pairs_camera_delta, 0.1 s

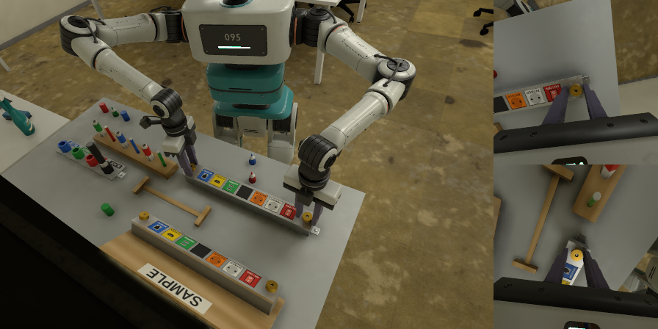R -181 8 937, 9 64 76, 23 -76 61, 36. L 165 141 785, 8 64 77, 82 39 -41, 36. Base. Camera 771, -9 -63 -77

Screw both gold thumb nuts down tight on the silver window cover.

R: position x=+0 y=+0 z=+0 rotation rx=-1.6 ry=-11.6 rz=-13.7 | L: position x=+0 y=+0 z=+0 rotation rx=-1.6 ry=-11.4 rz=-13.8 | base forward=+0 left=+0 turn_left=+0.0
